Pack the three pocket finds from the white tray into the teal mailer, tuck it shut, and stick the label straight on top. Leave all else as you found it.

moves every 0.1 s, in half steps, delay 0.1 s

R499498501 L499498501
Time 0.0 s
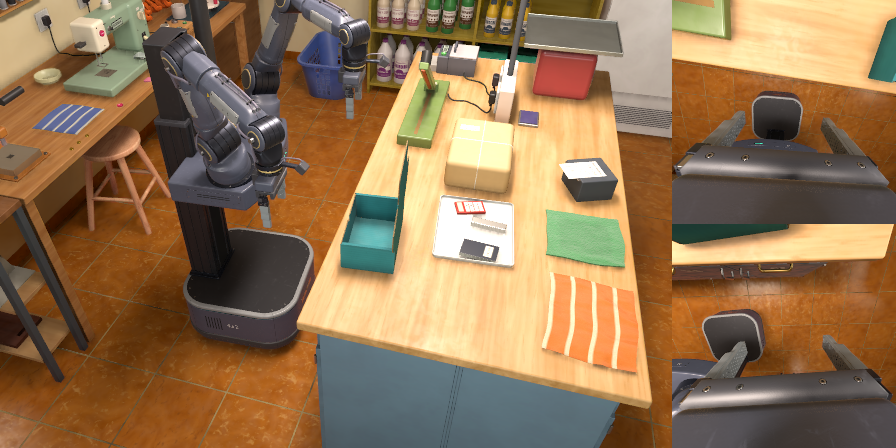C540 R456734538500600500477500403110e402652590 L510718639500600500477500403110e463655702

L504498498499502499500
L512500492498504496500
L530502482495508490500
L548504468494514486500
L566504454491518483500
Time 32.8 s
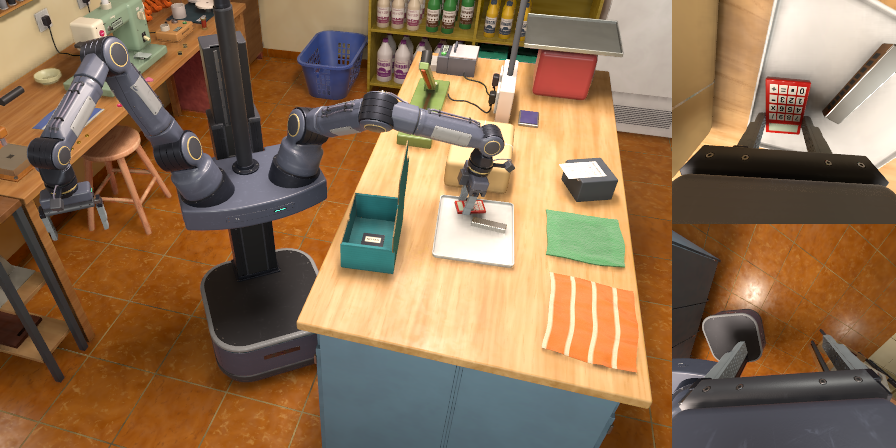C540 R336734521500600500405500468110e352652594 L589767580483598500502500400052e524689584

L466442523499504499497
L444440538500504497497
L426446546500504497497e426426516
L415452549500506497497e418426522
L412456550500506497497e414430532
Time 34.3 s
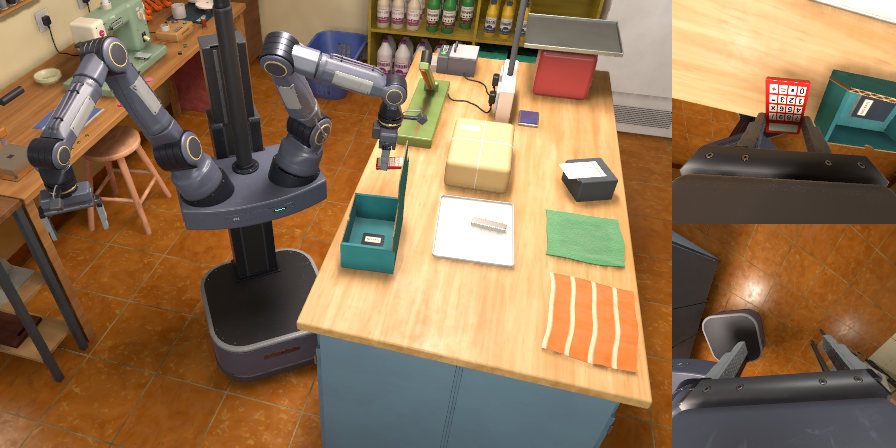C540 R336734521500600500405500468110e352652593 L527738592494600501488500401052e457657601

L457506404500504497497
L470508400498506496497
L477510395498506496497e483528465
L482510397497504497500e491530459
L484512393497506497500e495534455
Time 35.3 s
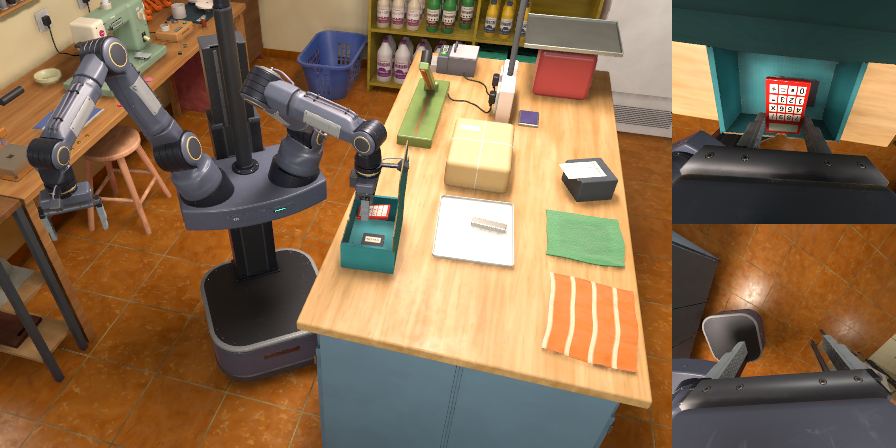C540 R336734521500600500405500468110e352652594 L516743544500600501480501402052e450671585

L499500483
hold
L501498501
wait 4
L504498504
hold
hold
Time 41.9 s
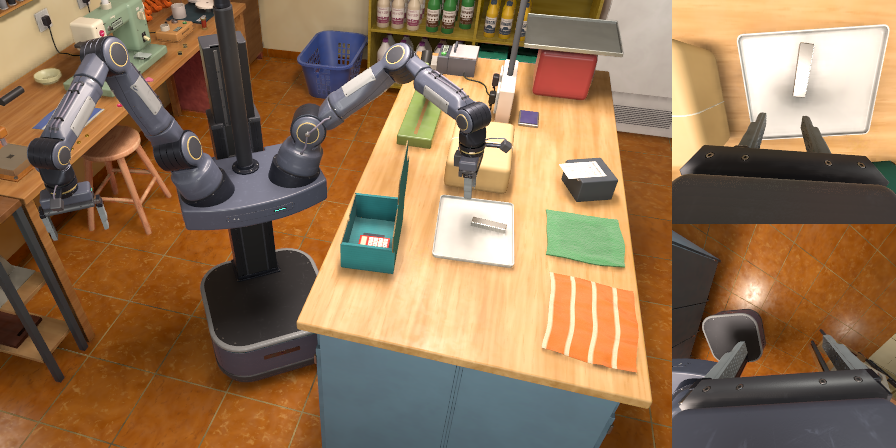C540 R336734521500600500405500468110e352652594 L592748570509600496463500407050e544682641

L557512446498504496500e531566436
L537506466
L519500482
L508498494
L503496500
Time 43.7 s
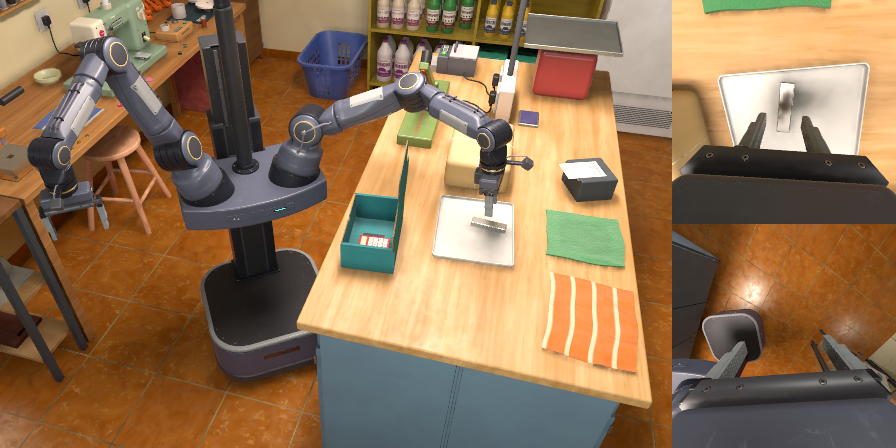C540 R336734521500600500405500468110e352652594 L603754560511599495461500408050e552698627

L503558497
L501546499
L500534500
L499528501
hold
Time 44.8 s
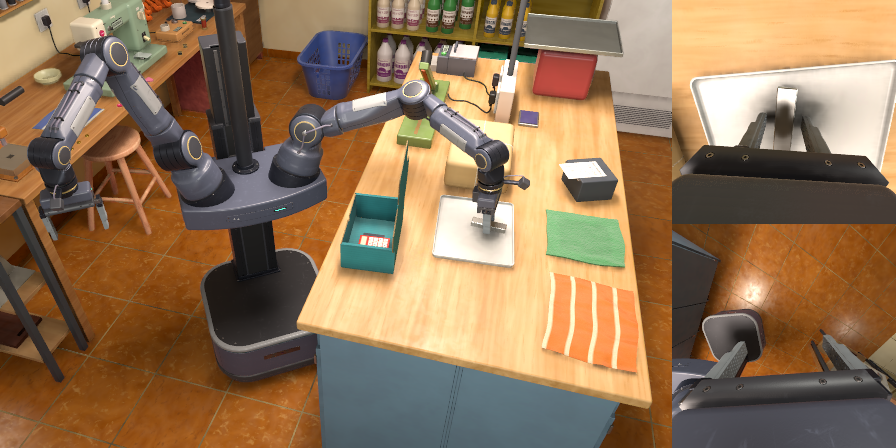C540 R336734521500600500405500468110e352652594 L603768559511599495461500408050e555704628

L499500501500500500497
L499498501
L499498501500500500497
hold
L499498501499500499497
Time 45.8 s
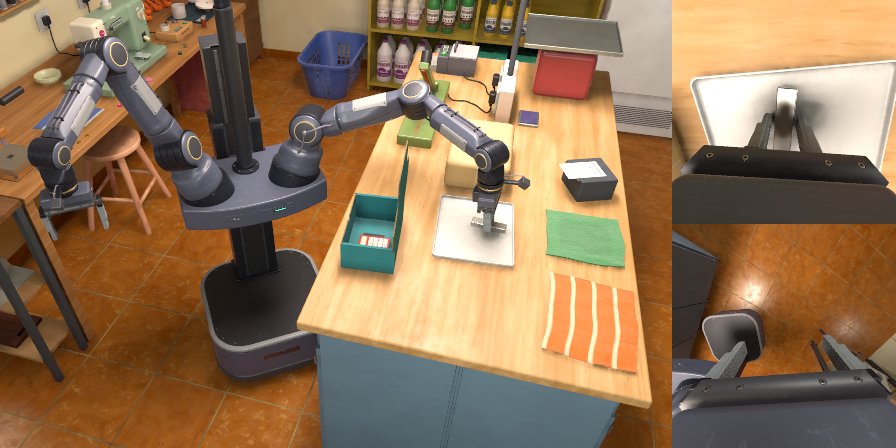C540 R336734521500600500405500468110e352652594 L603768559511599495461500408035e555705627

L499498501500500500497
L499498501
L499498501500500500497
hold
L499498501500500500497
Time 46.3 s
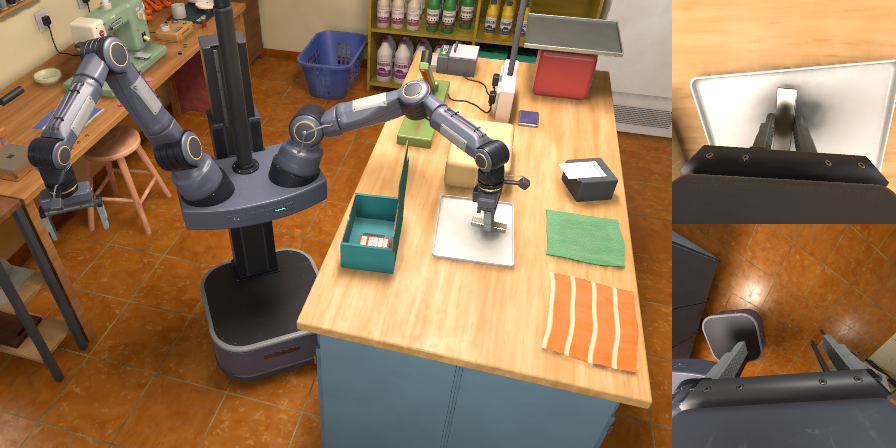C540 R336734521500600500405500468110e352652594 L603768559511599495461500408026e555705627

hold
L499498501500500500497
L499498501500500500497
L499498501500500500497
L499498501500500500497
L499498501500500500497
L499490501500500500497
L499478501500500500497
L491460510500500500497
L474446528500498500497
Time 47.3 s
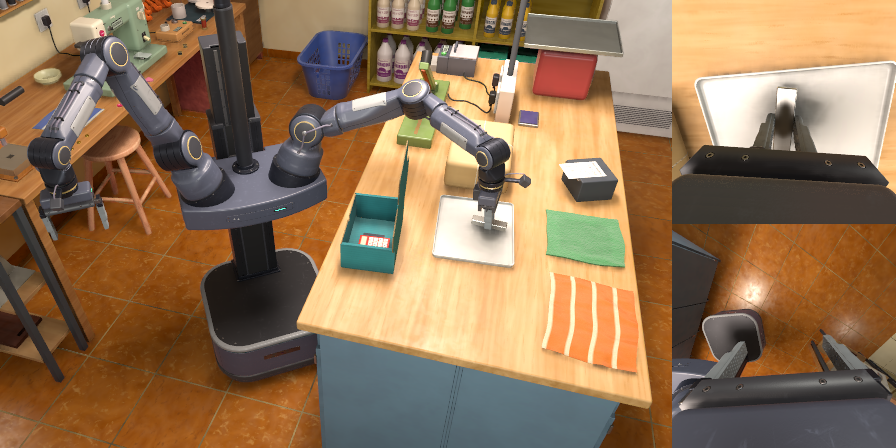C540 R336734521500600500405500468110e352652594 L603766559511599496461500408026e555704627

L456440549499496501497
L439444567500496503497
L427452574502496504497
L420458573502494504497
L413460572502494504497
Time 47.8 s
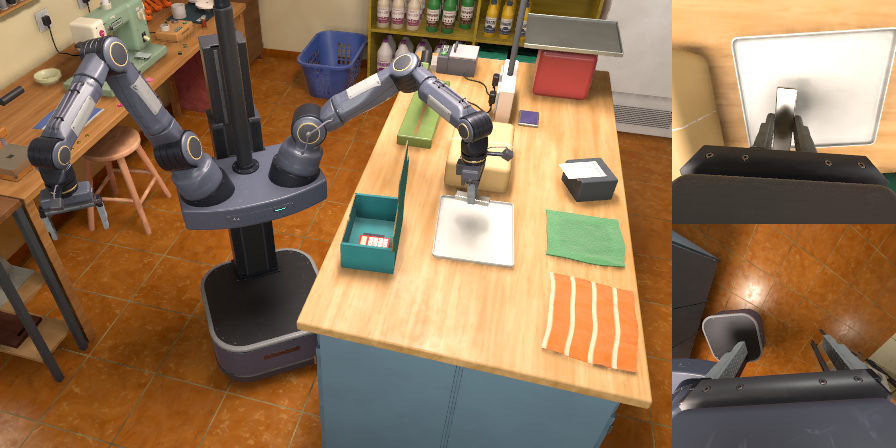C540 R336734521500600500405500468110e352652594 L590753573510599496464500407026e549690642

L413460569502494504497
L408462565502496504497e432434563
L407464561500496503497
L405466554500494503497
L406468547500494506500
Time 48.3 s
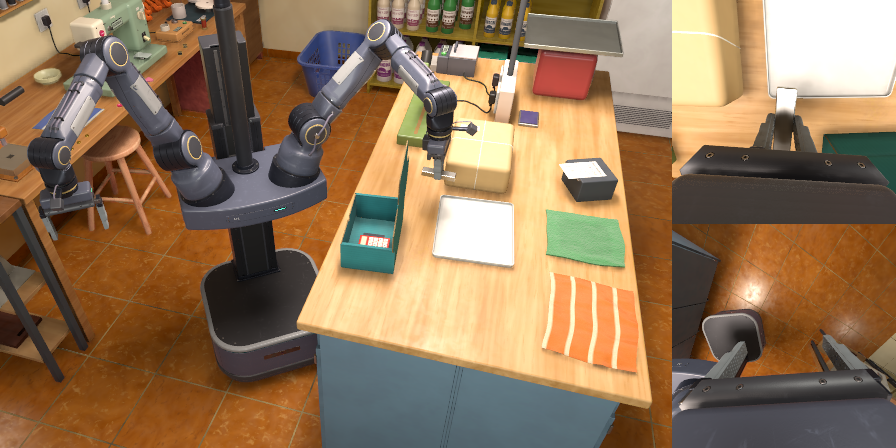C540 R336734521500600500405500468110e352652593 L565743590508600497469500405026e528669661

L401470540502496504500e422458535
L395472529502496504500e450488546
L389476515502494504500e475504545
L393482490500494506500e490502517
L399488462500496506500e489484479
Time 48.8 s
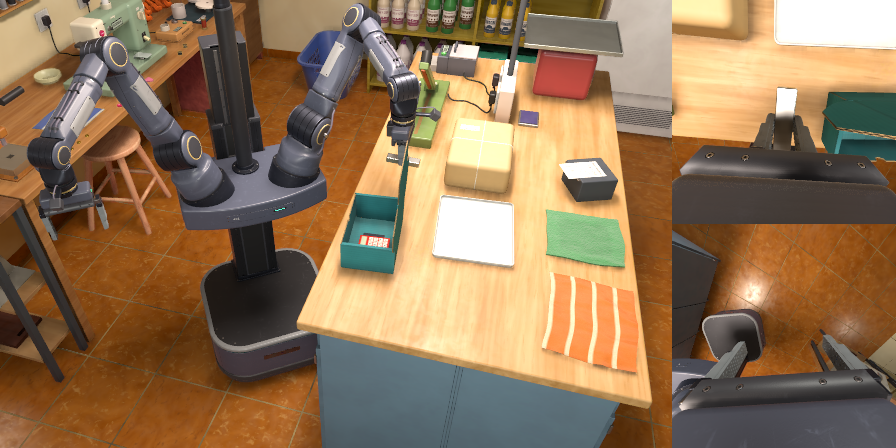C540 R336734521500600500405500468110e352652594 L539737595505600499473500404026e516664670

L420500433502496504500
L440510411502496504500
L464516408499494504500
L482514410
L494516408497496500500
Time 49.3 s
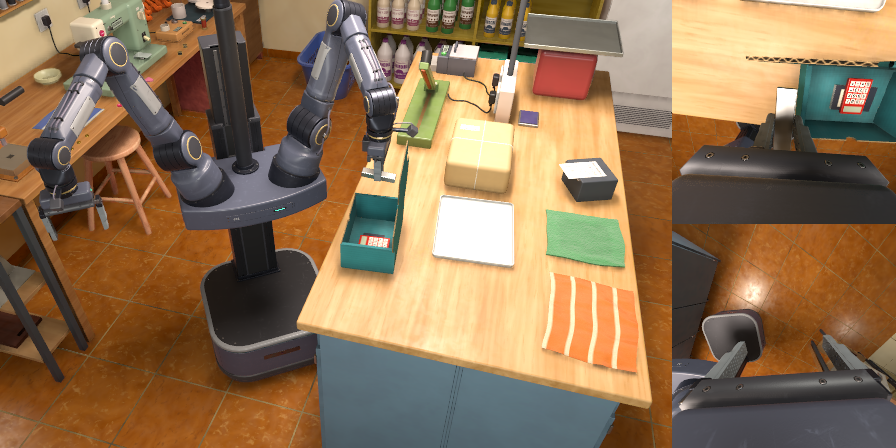C540 R336734521500600500405500468110e352652594 L525739578501600500477501403026e504652650

L498520407499496501500
L501518428
L502512450499498501500
L502504477
hold
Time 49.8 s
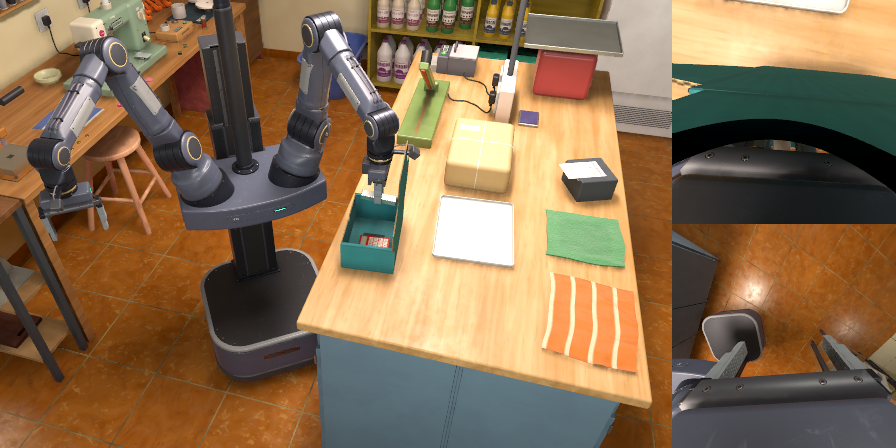C540 R336734521500600500405500468110e352652594 L524743559500600501479501402026e488649620

L501498499497500500497
L501498501499500501497
L501498501500500500497
L501498501500500500497
L500498503500500500497
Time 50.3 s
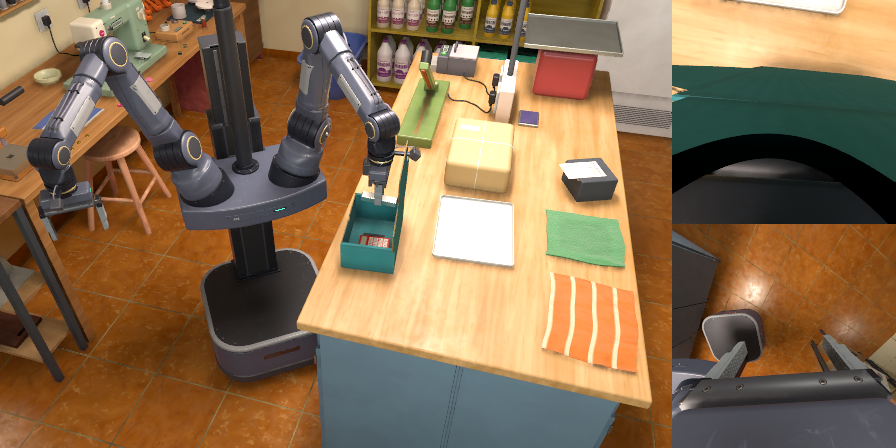C540 R336734521500600500405500468110e352652594 L525743559500600500479500402026e488650619

L500498503500500500497
L500500503500500500497
L501500501500500500497
L500500503500500500497
L499498501499500499497
L499498501499500499497
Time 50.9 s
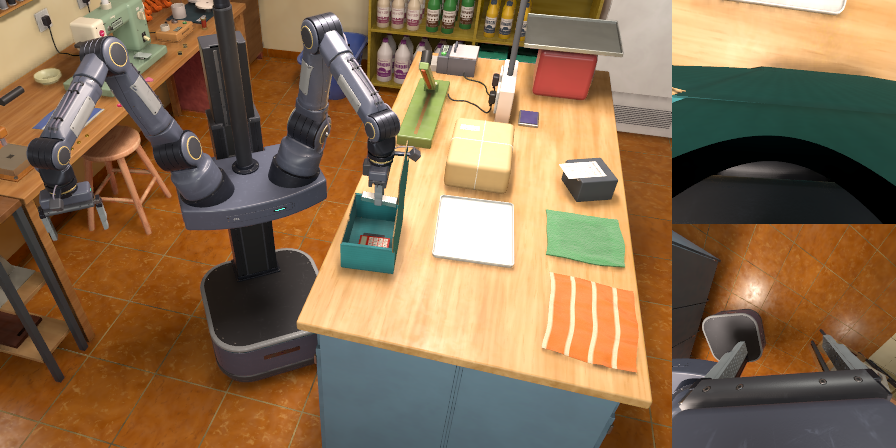C540 R336734521500600500405500468110e352652594 L525743559500600500479500402026e488650618

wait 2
L500498503500500500497
L500502503500500500497
L500514503500500500497
L501534501
L500558500
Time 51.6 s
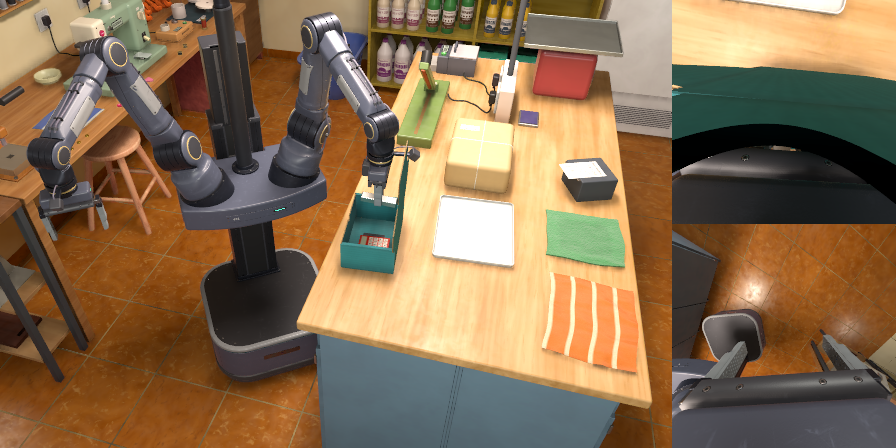C540 R336734521500600500405500468110e352652594 L524745559501600500479500402026e488650617

L499574501
L499576501
L499566501
L499550501499500501500
L500534503
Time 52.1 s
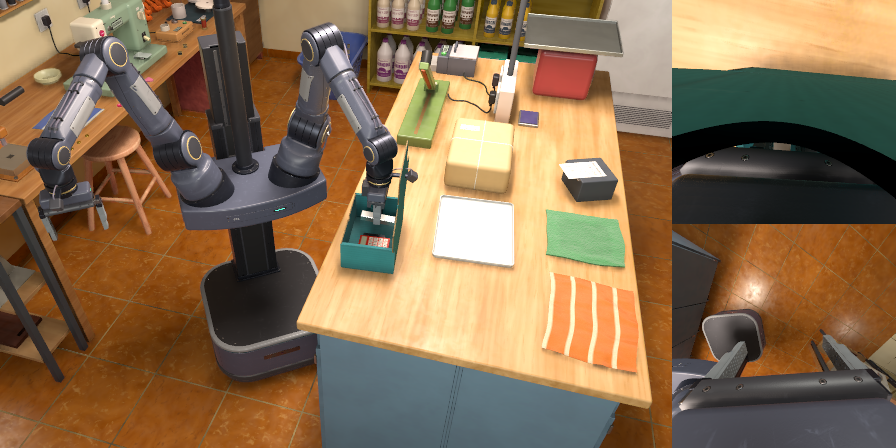C540 R336734521500600500405500468110e352652594 L524763558500600500479500402026e489654606

L500526503
L500518503500500500510
L501508501
L501504501
hold
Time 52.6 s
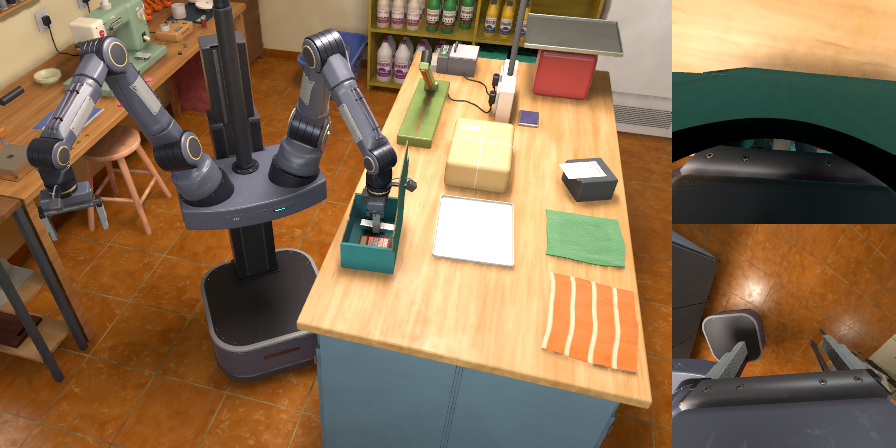C540 R336734521500600500405500468110e352652594 L524768559500600500479500402026e489655603

hold
hold
hold
hold
hold
hold
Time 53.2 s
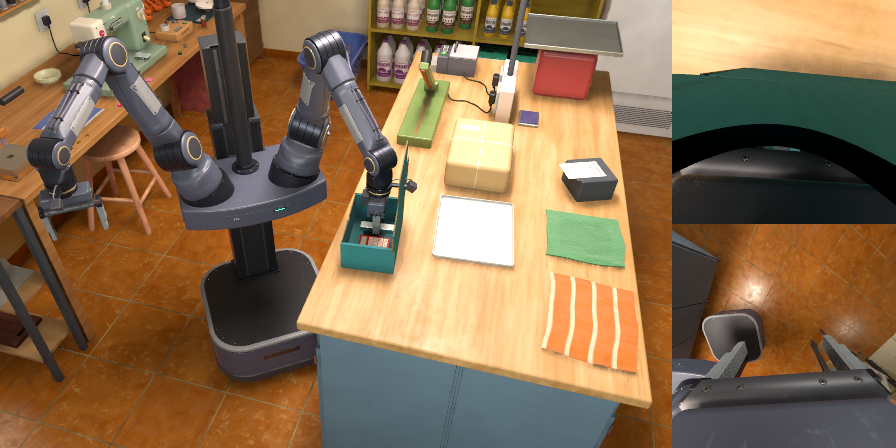C540 R336734521500600500405500468110e352652594 L524768558500600500479500402036e490655603

hold
hold
L501500501
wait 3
L500488503
L500472503
L500446503
L500424503e487480545
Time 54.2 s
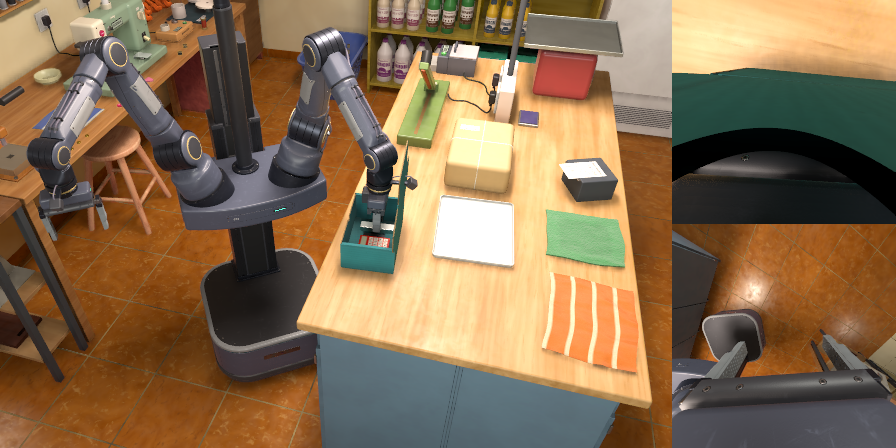C540 R336734521500600500405500468110e352652594 L524765558500600500479500402036e489655605

L496404502
L492400503500502500497
L482408505500510500500
L473424506500524500500
L464444497500542500500
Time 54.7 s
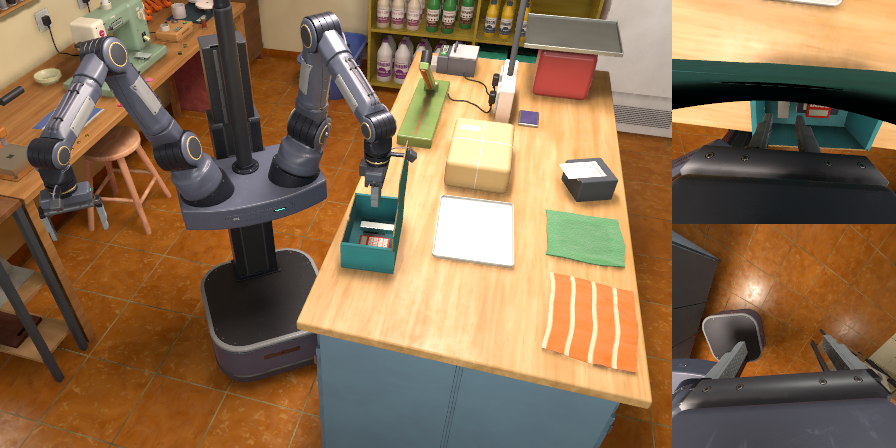C540 R336734521500600500405500468110e352652594 L522742559500600499475500403033e487649619

L458462489500556500500
L454468482500568500500
L451470483500572500500
L454468485500568500497
L461470489500560500500
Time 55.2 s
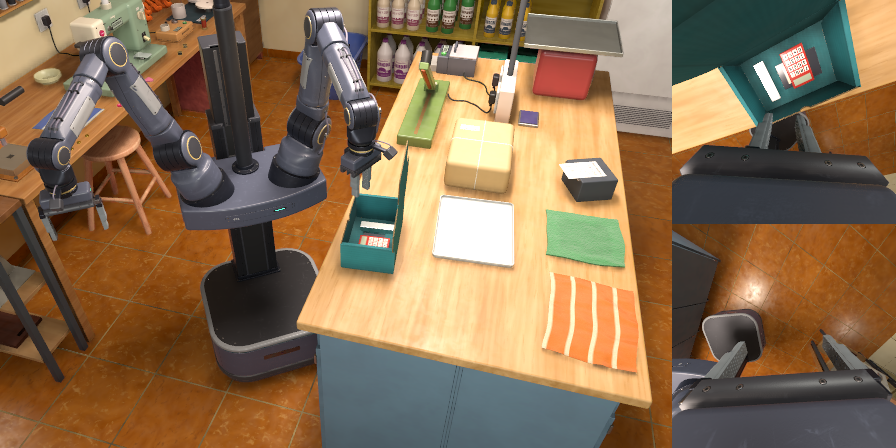C540 R336734521500600500405500468110e352652593 L511732555500600500429500430033e489648626

L468476490500548500500
L477484493500536500500
L484490494500524500500
L490494499501516501500
L494496500
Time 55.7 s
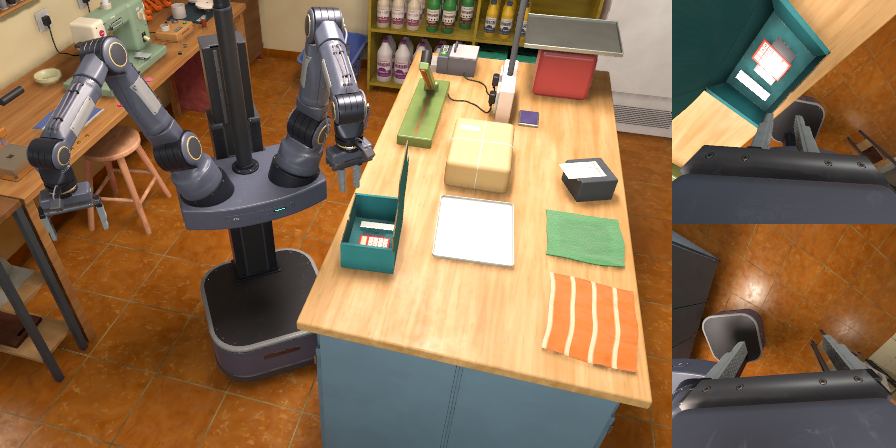C540 R336734521500600500405500468110e352652594 L504728552500600500409500459030e490648627

L499498501500502500500
hold
hold
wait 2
B501498505
B503493515
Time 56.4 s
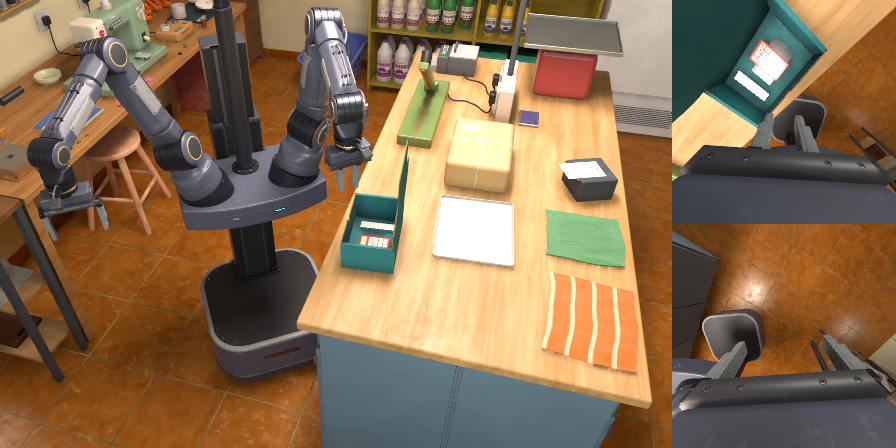C540 R336734521500600500405500468110e352652594 L504728552500600500408500460030e489648627

B505488527
B506483537
B508479546
B510475556
B512472565
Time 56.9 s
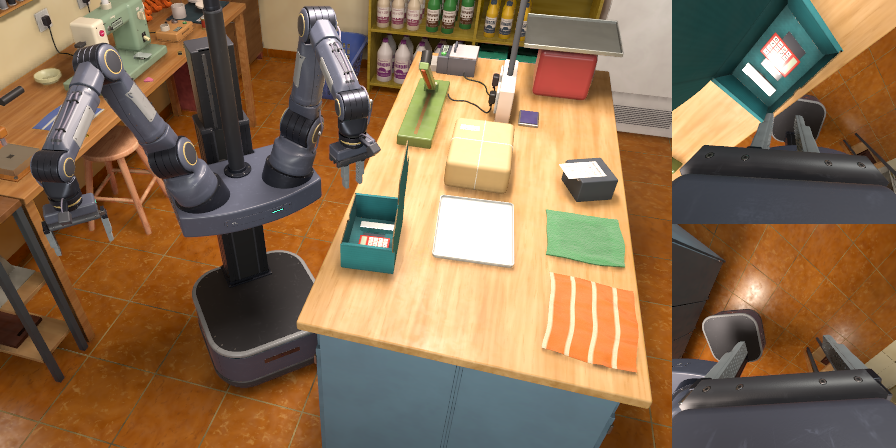C540 R344734506500600500410500457110e351652582 L507728557500600500414500450030e485648629

B514469571
B515467577
B516465581
B516464584
B517463585
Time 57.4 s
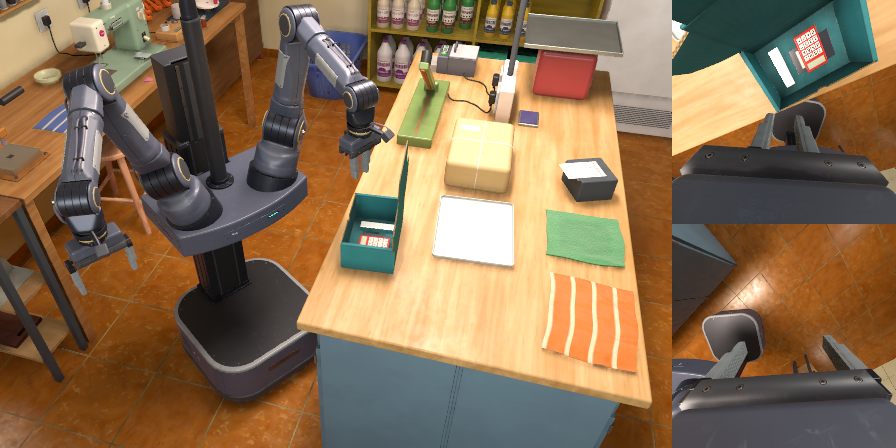C540 R369734476500600500424500435110e355652553 L512728569500600500430500429030e473648632

B517463585
B516465582
B515467578
B514468573
B512471566
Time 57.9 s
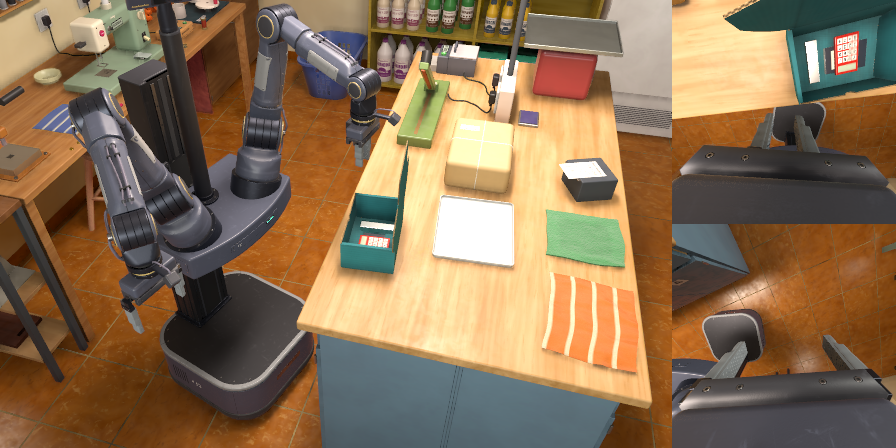C540 R404734453500600500447500415110e369652522 L514728583500600500454500411030e458648633

B511474560
B509478550
B508481542
B505487530
B503492520
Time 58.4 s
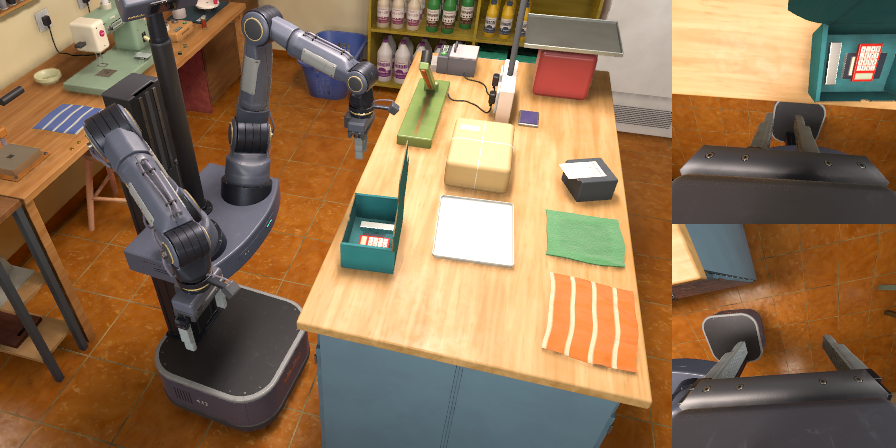C540 R429735444500600500463500407110e383652504 L513728592500600500471500404030e448648630

B501496509
hold
hold
hold
hold
R509496508500496500460 L501498501500504500500
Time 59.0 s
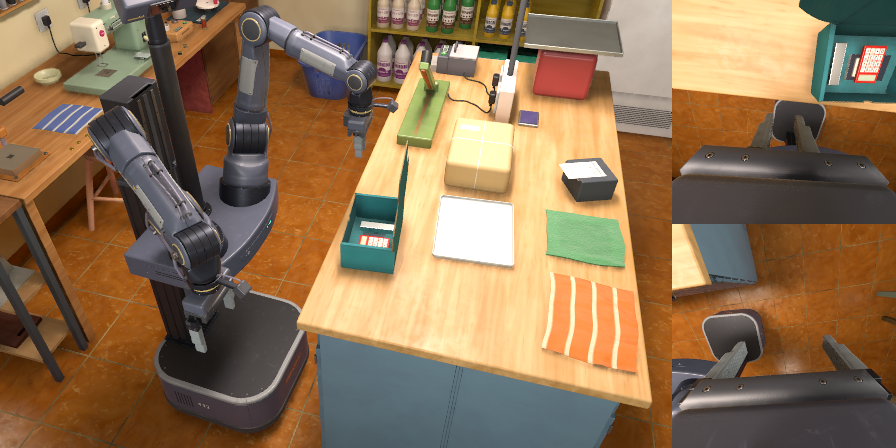C540 R432734443500600500465500406110e386652501 L513728594500600500473500404030e446648629

R521494516500488500460 L506496500500510500500
R542490528500478500460 L514494496500520500500
R560488538500470500500 L521492492500530500500
R579484550500460500500 L529488489500540500500
R588482555500454500460 L538486488499550499500
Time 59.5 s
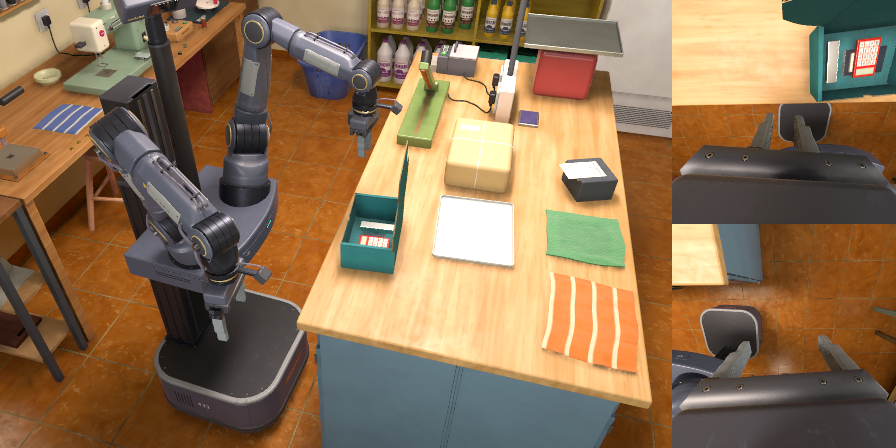C540 R442733449500600500482500402091e387652501 L517726592500600500458500409030e448649627

R591482558500452500460 L545482487499562499500
R592482559500452500460 L550480483500570500500
R592482559501452499500 L553478480500574500500
R593482558501452499500 L556480480500574500500
R595482559501452499500 L556480480500576500500
